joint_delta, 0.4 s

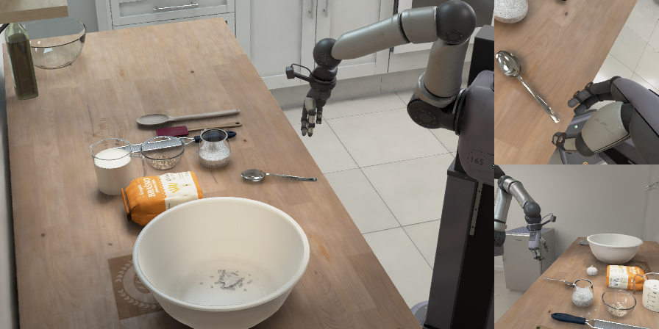R joints 161 -16 -71 130 27 -53 66, 246 -402 1034, 54 18 -82, -68 -48 -55, 35, tips 12 15 104, 20 63 105, 5 63 105, -9 34 55. Torso joints 716. Camera 1770 297 2038, -73 -41 -55, -49 87 -1

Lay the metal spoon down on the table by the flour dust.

R504490495500494486501501t500499500i500500500m500500500r500500500
